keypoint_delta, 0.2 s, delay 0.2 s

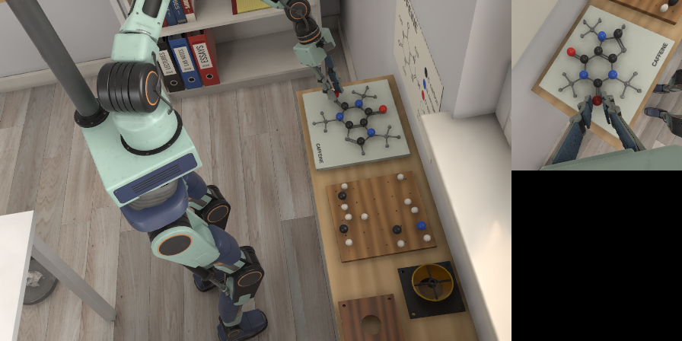R 33 1196 1086, 29 93 -24, -64 0 -77, 21. Base. Camera 1260, -13 81 57, 99 16 0

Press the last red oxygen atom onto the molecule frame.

R500518500486500485514500517 B500500500
